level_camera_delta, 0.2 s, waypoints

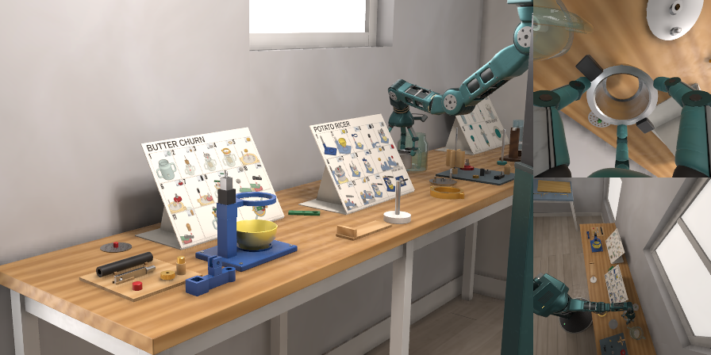R 505 453 2602, 0 100 0, -35 0 -94, 101, tips 0 -60 152, 51 30 152, -50 29 152. Base. Camera 567, 0 21 98, 100 0 0

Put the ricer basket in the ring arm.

R514484502500500500486t500517499i477486497m523487497 B500500500
